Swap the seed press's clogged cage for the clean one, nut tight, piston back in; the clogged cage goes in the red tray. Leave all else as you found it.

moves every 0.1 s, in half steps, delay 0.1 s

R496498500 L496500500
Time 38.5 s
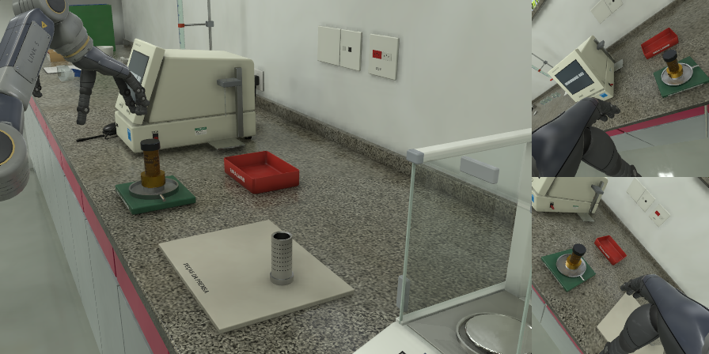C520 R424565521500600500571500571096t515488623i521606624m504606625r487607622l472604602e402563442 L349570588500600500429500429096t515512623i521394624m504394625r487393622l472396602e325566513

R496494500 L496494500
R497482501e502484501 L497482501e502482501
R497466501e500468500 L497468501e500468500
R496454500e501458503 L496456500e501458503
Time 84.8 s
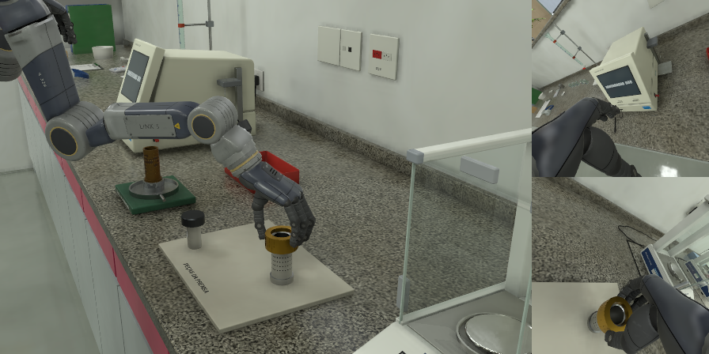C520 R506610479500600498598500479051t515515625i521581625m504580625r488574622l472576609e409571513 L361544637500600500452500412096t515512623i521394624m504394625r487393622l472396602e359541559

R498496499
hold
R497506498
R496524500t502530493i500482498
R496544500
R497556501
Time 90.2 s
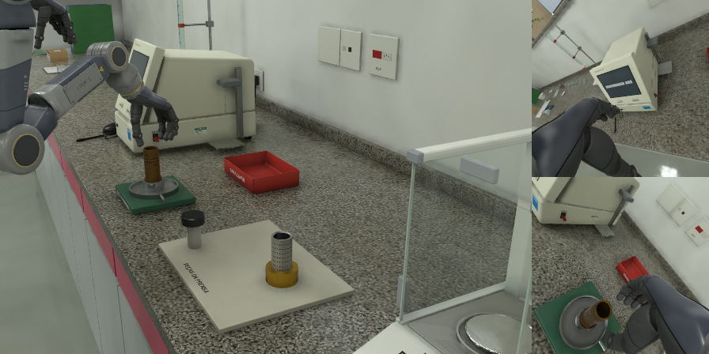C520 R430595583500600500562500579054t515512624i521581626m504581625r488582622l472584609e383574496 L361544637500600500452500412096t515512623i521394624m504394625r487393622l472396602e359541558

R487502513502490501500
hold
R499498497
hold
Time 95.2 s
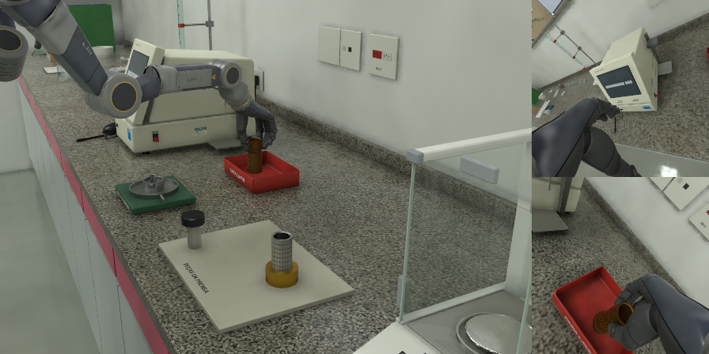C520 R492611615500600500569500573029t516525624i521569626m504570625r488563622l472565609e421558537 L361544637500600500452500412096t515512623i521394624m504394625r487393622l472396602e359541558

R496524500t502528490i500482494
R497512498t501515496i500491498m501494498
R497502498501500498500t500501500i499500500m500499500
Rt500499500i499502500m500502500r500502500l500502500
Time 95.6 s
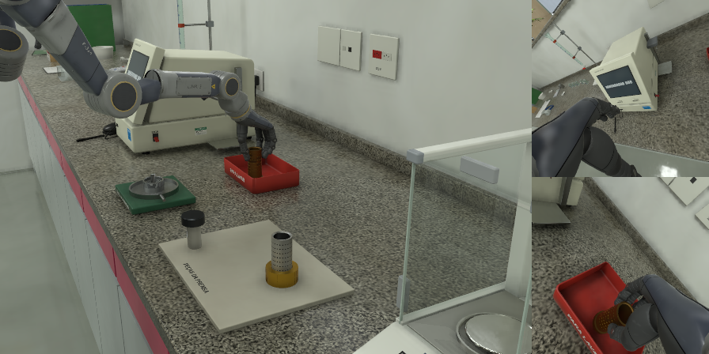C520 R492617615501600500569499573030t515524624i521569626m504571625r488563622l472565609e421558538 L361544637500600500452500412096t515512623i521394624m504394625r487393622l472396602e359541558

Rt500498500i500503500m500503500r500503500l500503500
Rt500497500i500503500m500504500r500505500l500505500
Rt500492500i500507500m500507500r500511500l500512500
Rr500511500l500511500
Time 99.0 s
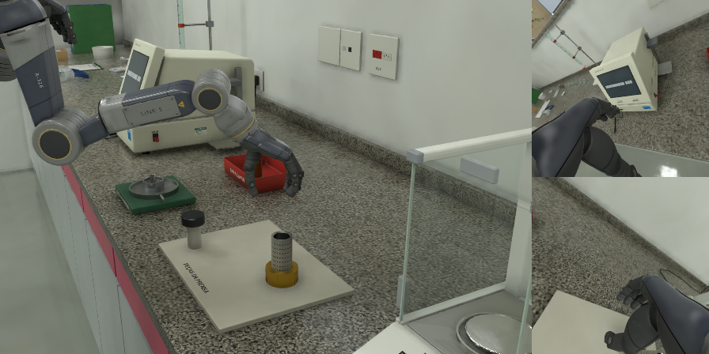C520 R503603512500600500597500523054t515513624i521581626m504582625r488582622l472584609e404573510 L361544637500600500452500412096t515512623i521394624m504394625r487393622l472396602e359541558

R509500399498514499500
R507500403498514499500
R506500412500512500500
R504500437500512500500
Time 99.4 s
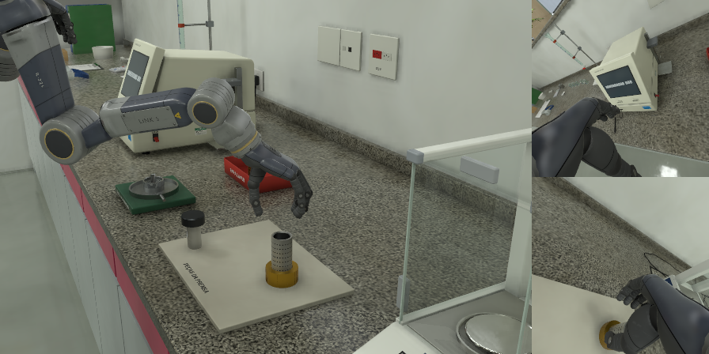C520 R505604490500600500599500512054t515513624i521581626m504582625r488582622l472584609e409572508 L361544637500600500452500412096t515512623i521394624m504394625r487393622l472396602e359541559

R503500462500512500500
R499500483
hold
hold
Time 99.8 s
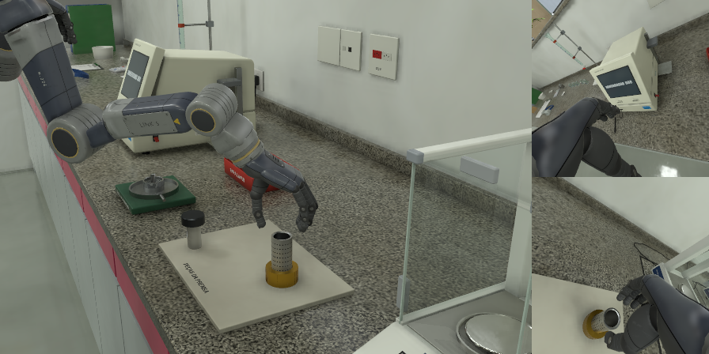C520 R506604480500600501600500505054t515513624i521581626m504582625r488582622l472584609e413571507 L361544637500600500452500412096t515512623i521394624m504394625r487393622l472396602e359541559

hold
R497512498
R497526498t500505500i500496500m500496500r500496500l501496500
R496536500t500513500i500488500m500488500r500488500l501488500
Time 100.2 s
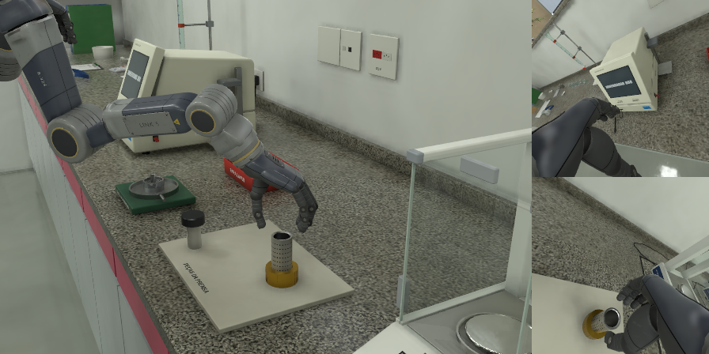C520 R506605480500600500600500505054t515513624i521581626m504582625r488582622l472584609e412571507 L361544637500600500452500412096t515512623i521394624m504394625r487393622l472396602e359541559

R497540501i500488500m500488500r500488500l500488500
R496536500t500507500i500496500r500494499l500494500
R496526500t500506499i500497499m500500499r500497499l500497500
R496514500t502520494i500489497m501497498r500498500
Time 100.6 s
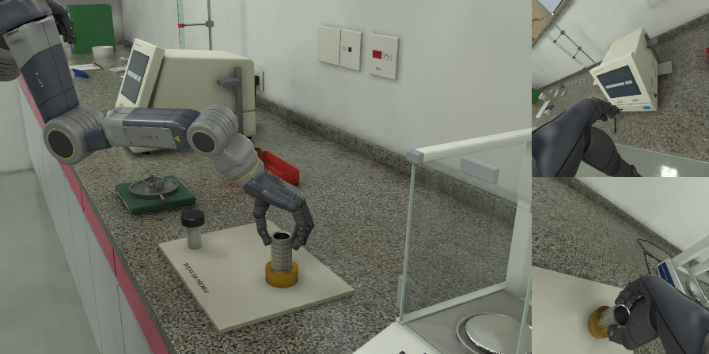C520 R506613480500600500600500505033t515523624i521571626m504571626r488570622l472572609e411571507 L361544637500600500452500412096t515512623i521394624m504394625r487393622l472396602e359541559

Rt503533487i499482494m501492496
Rt503533487i499482494m501490497
Rt502530489i499480495m500488497r500497500l500497500
Rt501521493i500484496m500489498
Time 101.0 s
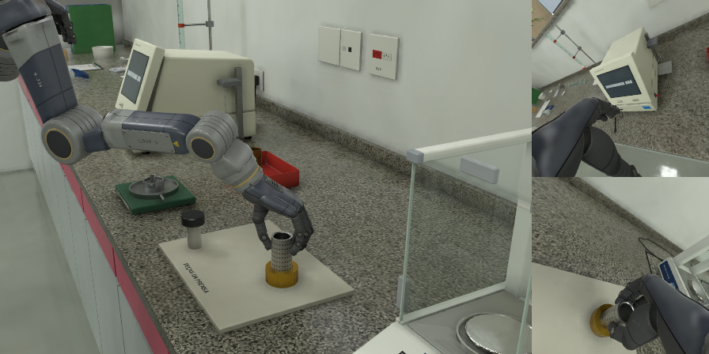C520 R506615480500600500600500505029t516528623i521570625m504573625r488568622l473570609e410571507 L361544637500600500452500412096t515512623i521394624m504394625r487393622l472396602e359541559

Rt502525491i499482495m501489497
R498498499500498500500t502530488i499481494m501488496
R497488498500488500500t503534486i499480494m501488496
R497474498500476500500t502531488i499481494
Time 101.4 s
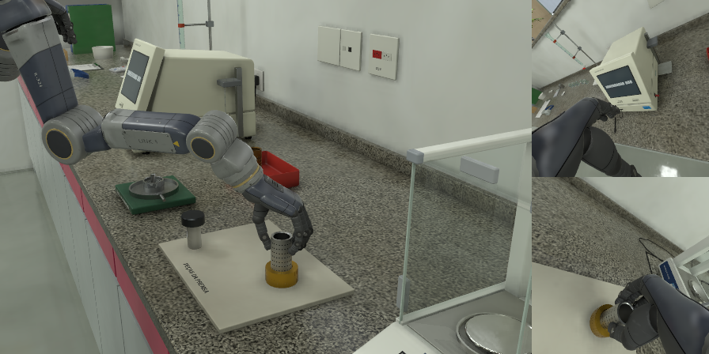C520 R506615480499600500600500507029t516527624i521569625m504572625r488566622l472568609e410571507 L361544637500600500452500412096t515512623i521394624m504394625r487393622l472396602e359541559

R496462500499462497500t502530488
R491454506499454497500t503533486i499479493
R476452527500452500500
R459450547500450500500m501487495
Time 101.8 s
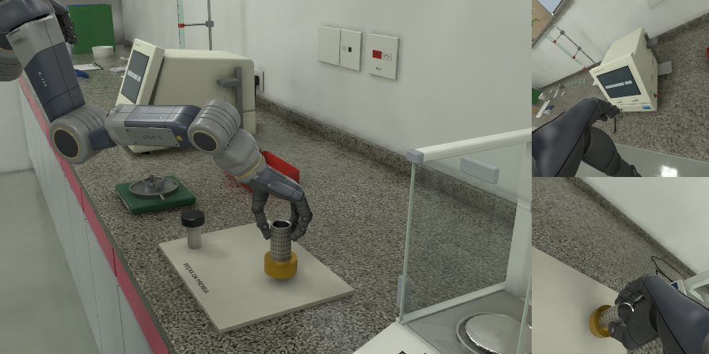C520 R505608481500600500593500536029t516527623i521569625m504572625r488566622l472568609e414570505 L361544637500600500452500412096t515512623i521394624m504394625r487393622l472396602e359541559

R444454567500452500500
R439456580502454501500
R436458583502452501500
R435460582502452501500t503532487i498480494
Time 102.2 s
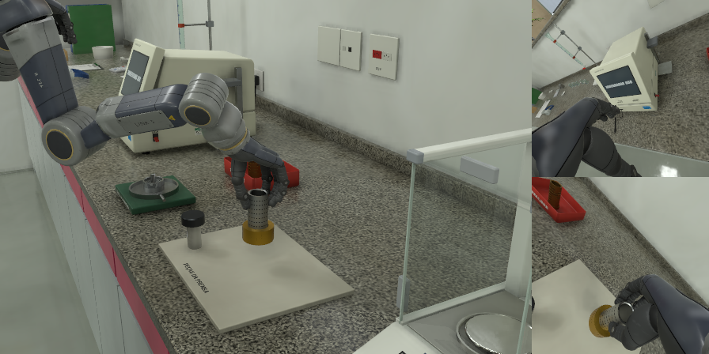C520 R493599497500600500574500568028t516527623i522569625m504572625r488566622l472568609e410571505 L361544637500600500452500412096t515512623i521394624m504394625r487393622l472396602e359541559

R435460582502454501500
R436460583502454501500
R435466585500452500500t503531488m501487496
R433474585500452500500
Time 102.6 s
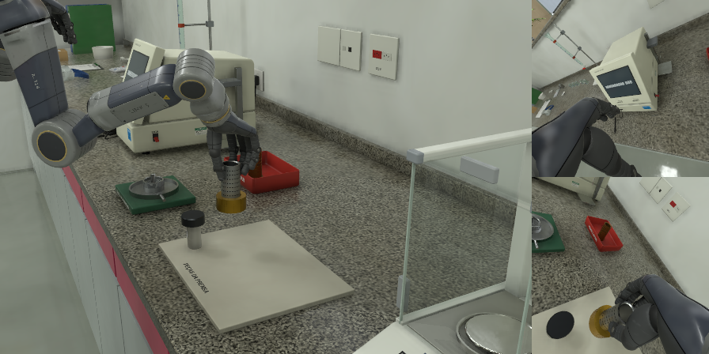C520 R479591515500600500544500590029t516527623i521570625m504572625r488566622l472568609e405573507 L361544637500600500452500412096t515512623i521394624m504394625r487393622l472396602e359541559

R432488587502452501500
R433498588502452501500t502530488
R433504588502452501500
R434506586502452501500
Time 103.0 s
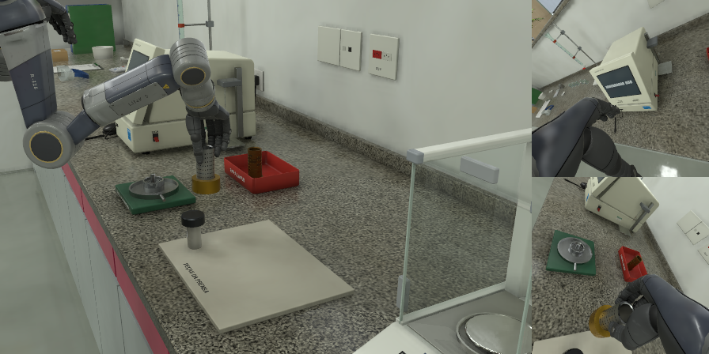C520 R465590535500600499508501600029t516527623i521570625m504572626r488566622l472568609e400574508 L361544637500600500452500412096t515512623i521394624m504394625r487393622l472396602e359541559

R433506585502450501500t502529489i499481494
R433506585500450500500
R433504588500452500500
R436504587503452499500
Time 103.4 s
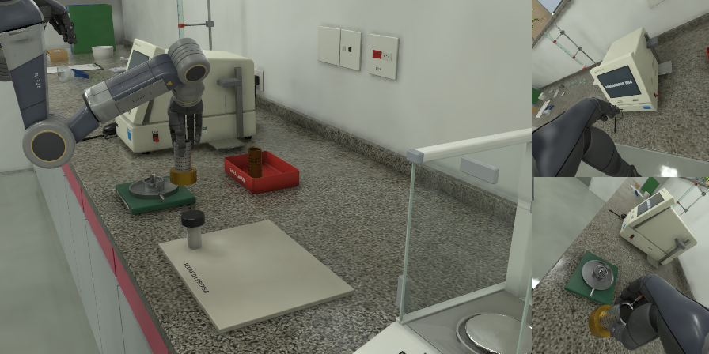C520 R451593554500600499470501595029t515527623i521570625m504572626r488566622l472568609e398574508 L361544637500600500452500412096t515512623i521394624m504394625r487393622l472396602e359541558

R436504587503452499500
R434504586502452501500
R436504583502450501500
R443504576500452500500e540488527
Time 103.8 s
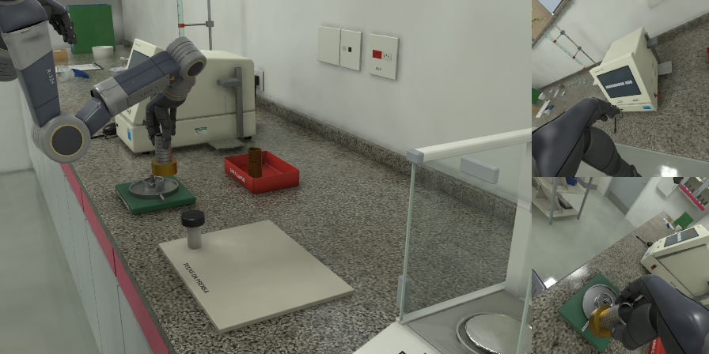C520 R437595574500600500437500577029t515527623i521570625m504572626r488566622l472568609e401573512 L361544637500600500452500412096t515512623i521394624m504394625r487393622l472396602e359541558

R459504555500460500500
R475504532503470499500
R487500513503484499500
R494496501
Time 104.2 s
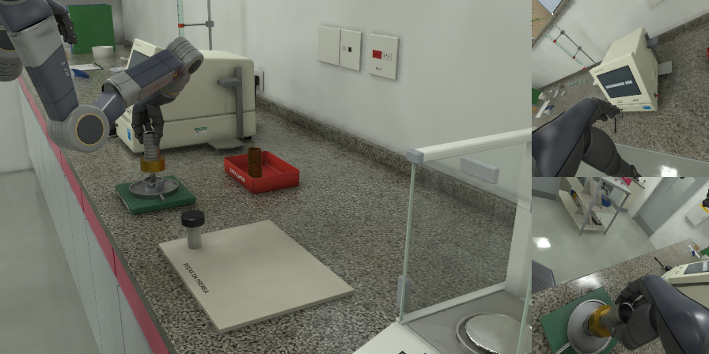C520 R429597585500600499418500557029t515527623i521570625m504572626r488566622l472568609e408571517 L361544637500600500452500412096t515512623i521394624m504394625r487393622l472396602e359541558

hold
hold
hold
R498512496504500500500
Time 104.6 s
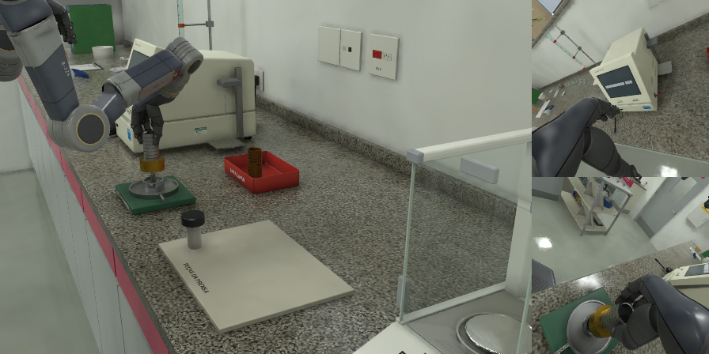C520 R429597585500600500417500556029t515527623i521570625m504572626r488566622l472568609e408571517 L361544637500600500452500412096t515512623i521394624m504394625r487393622l472396602e359541558

R497530493507500500500
R497532493
R498526496
R497520498
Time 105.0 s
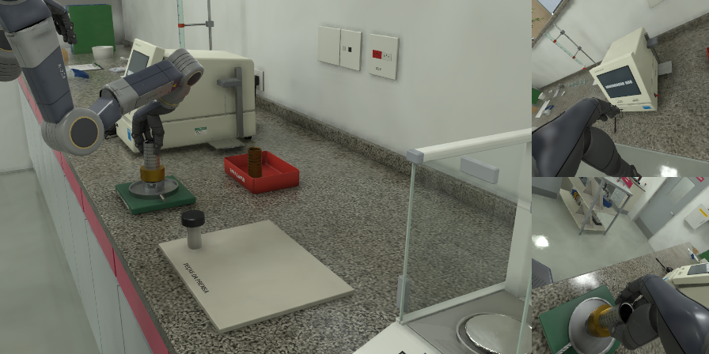C520 R429603584500600503417498556029t515527624i521570625m504572626r488566622l472568609e406572515 L361544637500600500452500412096t515512623i521394624m504394625r487393622l472396602e359541558

R496518500t502522493i500486496m501490496
R496510500t500508498i500495499m500496499
Rt500499500i500501500m500501500r500501500l500501500
Rt500498500i499502500m500502500r500503500l500503500
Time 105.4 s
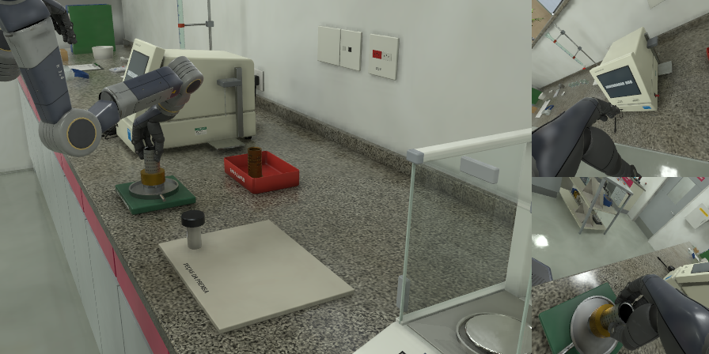C520 R429607584500600503417498556030t515526624i521570625m504573626r488566622l472568609e405572515 L361544637500600500452500412096t515512623i521394624m504394625r487393622l472396602e359541558

Rt500498500i499503500m500503500r500504500l500504500
Rt500497500i500504500m500504500r500505500l500505500
Rt500486500i500512500m500511500r500512500l500513500
R498498499t500482500i500515500m500514500r500514500l501516500
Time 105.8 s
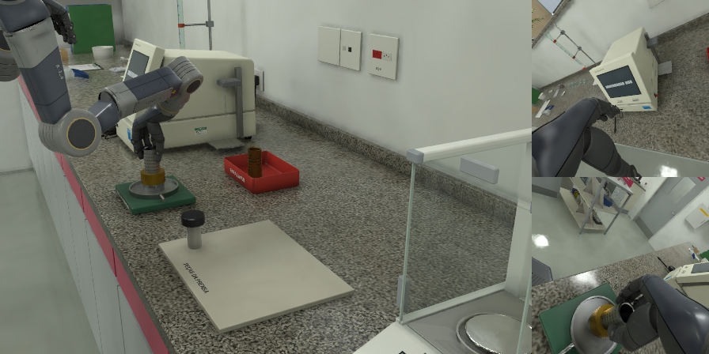C520 R429607584500600503417498556038t515522624i521575625m504577626r488571622l472573609e405572515 L361544637500600500452500412096t515512623i521394624m504394625r487393622l472396602e359541558

Ri500510500m500509500r500514500
Rm500503500r500509500
Rt500498501l500503499
hold
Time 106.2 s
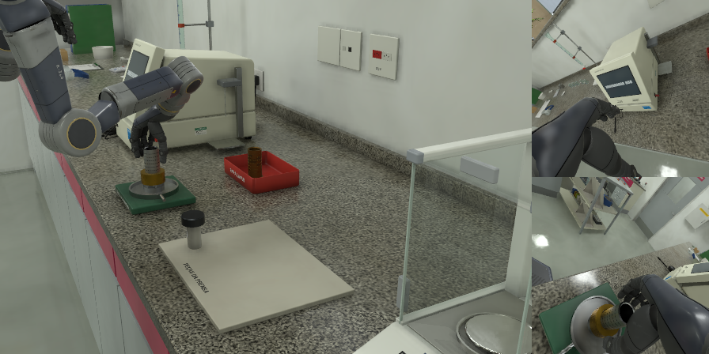C520 R429607584500600503417498556066t515506624i521587625m504588626r487587622l473588609e405572515 L361544637500600500452500412096t515512623i521394624m504394625r487393622l472396602e359541558

Rt500501500
hold
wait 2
R498504499500484500500
R497512501500466500500
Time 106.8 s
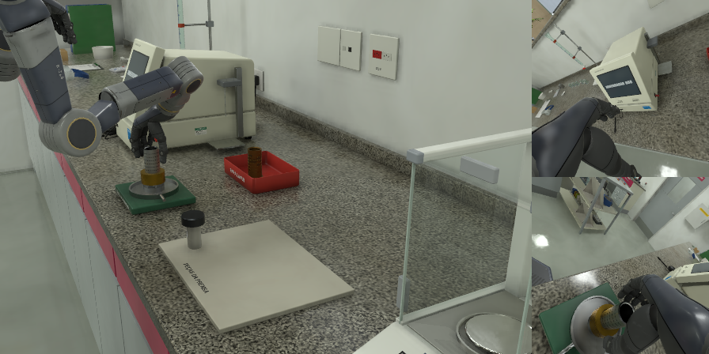C520 R429607584500600503417498555066t515507624i521587625m504588626r487588622l473590609e405572515 L361544637500600500452500412096t515512623i521394624m504394625r487393622l472396602e359541558

R498518503500448500500
R498522503498434499500
R498524503498424499500
R498526503498422499500
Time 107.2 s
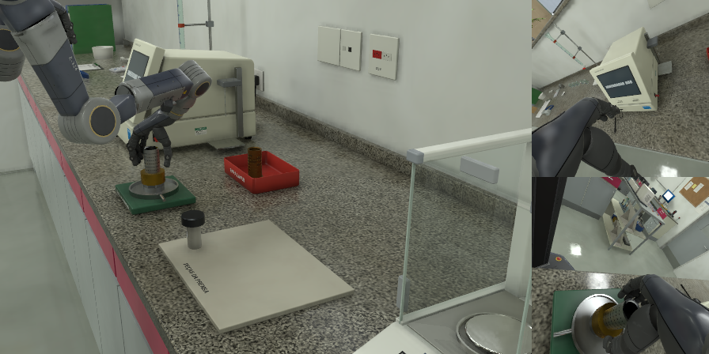C520 R429612585499600502401499514066t515507624i521587625m504588626r487588622l473590609e413568521 L361544637500600500452500412096t515512623i521394624m504394625r487393622l472396602e359541558

R499524502498426499500
R497522501499434497500t500505500i500496500m500496499r500496500l500494501
R497516501501450498500t500506500i500490500m500489499r500489500l500493501
R497510501500466500500t500506500i500494500r500490500l500494500
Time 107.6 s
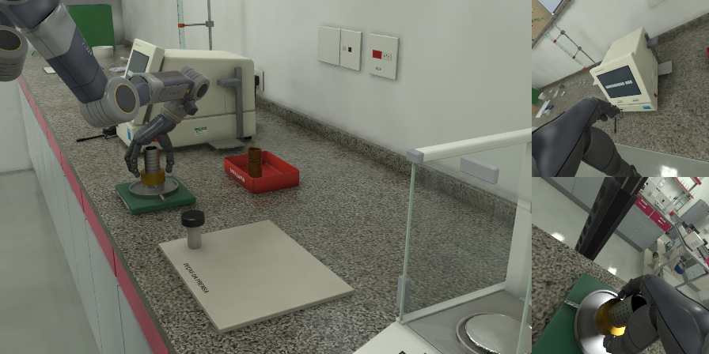C520 R429617586500600500408500461061t515509624i521584625m504585625r488585622l473586609e421562531 L361544637500600500452500412096t515512623i521394624m504394625r487393622l472396602e359541558

R498504499500484500500t500505500i500501500m500495500r500495500l500496500
R498500499501496498500t500508500i500496500m501500500r500498500l500495500
Rt501523497i500487498m501496499
Rt502536491i500479496m501491498
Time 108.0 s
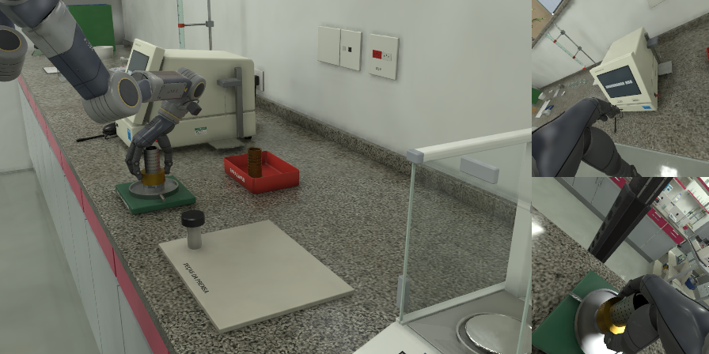C520 R429618586500600500413500451054t516512624i521582626m504581625r488577622l473579609e422560534 L361544637500600500452500412096t515512623i521394624m504394625r487393622l472396602e359541558

Rt502539489i499478496m500489498
Rt502539489i499477496m500487498r500498500l500498500
Ri499476496r500497500
Rm501486497
R496500500500510500500t502536490i499477496m501487497
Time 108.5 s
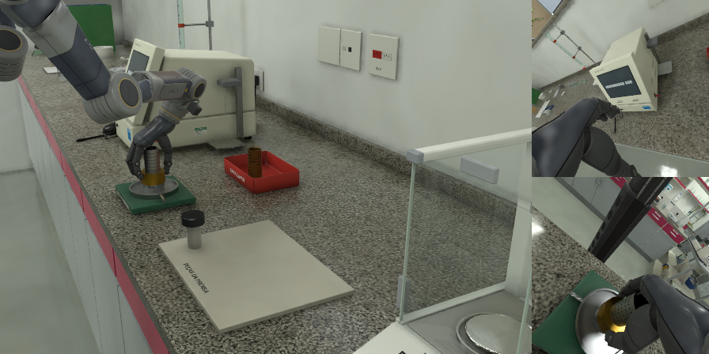C520 R429618586500600500412500452051t515515624i521581625m503581625r488575622l473577609e422560533 L361544637500600500452500412096t515512623i521394624m504394625r487393622l472396602e359541558

R496500500500528500500t502534491i499479496m501488497
R496500500500556500500t502532492i499480497m500489498
R496500500500588500500t502530493i499481497
R496500500500608500500t502529493i499482497m500490498
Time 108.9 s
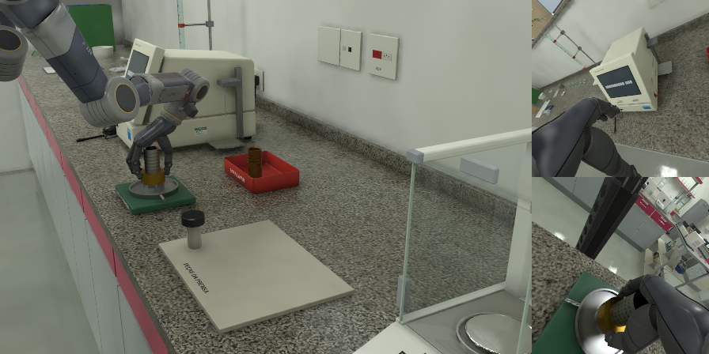C520 R429618586500600500404500473051t515514624i521581625m504580625r488574622l473576609e420562530 L361544637500600500452500412096t515512623i521394624m504394625r487393622l472396602e359541558

R496500500500614500500
R496500500500614500500t502528494i499483497
R497500501500614500500t502529494
R497500501498614499500
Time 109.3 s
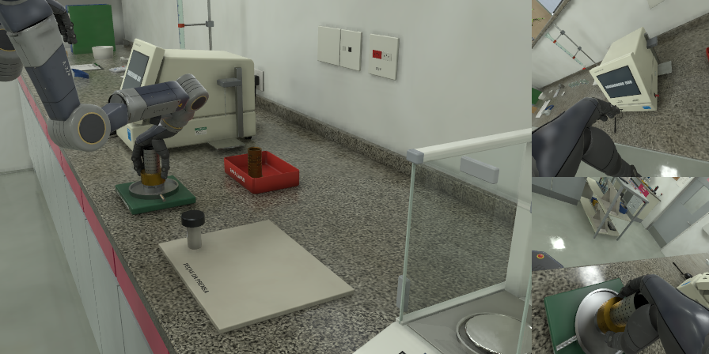C520 R429618586500600500415500553052t515514624i521580625m503580625r488574622l473576609e406571516 L361544637500600500452500412096t515512623i521394624m504394625r487393622l472396602e359541558

R497500501498614499500
R497500501500610500500
R498500499501602498500t502531493
R498500499501594498500
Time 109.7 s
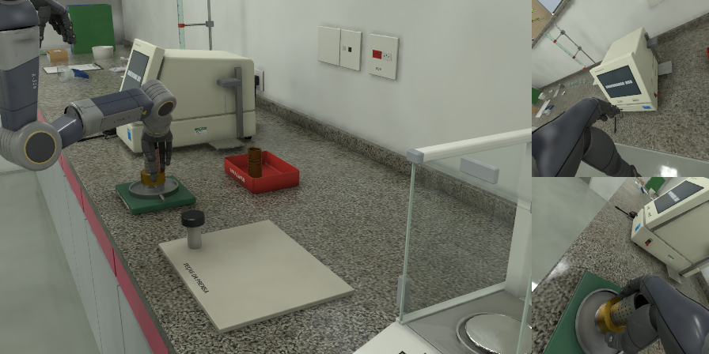C520 R429618586499600499484501599052t515513624i521580625m503580625r488574622l473576609e387575503 L361544637500600500452500412096t515512623i521394624m504394625r487393622l472396602e359541558

R498500499501586498500
R500500500500580500500t503532492i499481497
R500500500500578500500m501489498
R498500499500578500500t504532492
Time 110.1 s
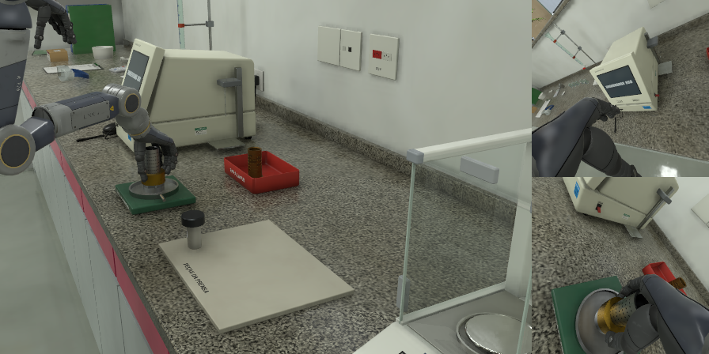C520 R429618586499600500549501587052t514514624i521580625m503580625r488574622l473576609e380573495 L360544637500600500452500412096t515512623i521394624m504394625r487393622l472396602e359541558

R498500499500578500500
R500502500498582499500
R500502500498592499500
R500502500500600500500
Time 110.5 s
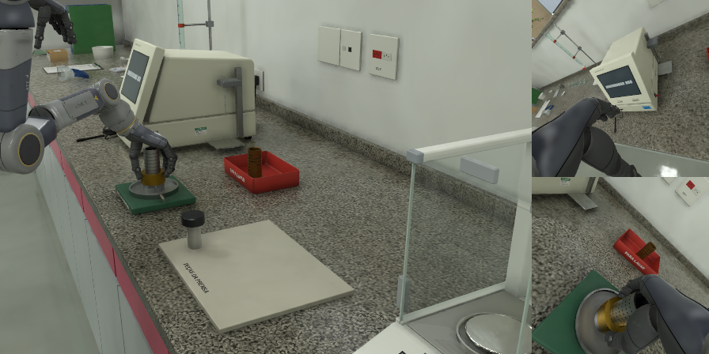C520 R429618586500600500590500544051t515514624i521581625m504580625r488574622l473576609e385574498 L361544637500600500452500412096t515512623i521394624m504394625r487393622l472396602e359541558

R500502500499608502500
R501500498499612502500
R501500498499614502500
R499500497499610502500
